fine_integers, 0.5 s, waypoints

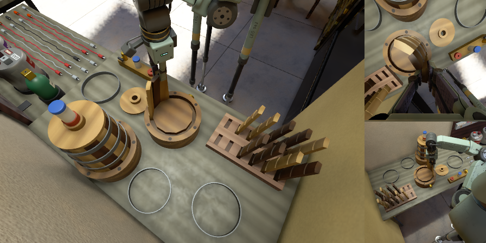R 601 -69 238, -5 -7 -100, -63 -77 9, 11. Base. Camera 914 148 652, -41 -19 -89, -41 91 -1
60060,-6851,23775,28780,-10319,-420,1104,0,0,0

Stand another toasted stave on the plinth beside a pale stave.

60061,-6844,23689,28902,-10379,-340,2624,-62,3,1
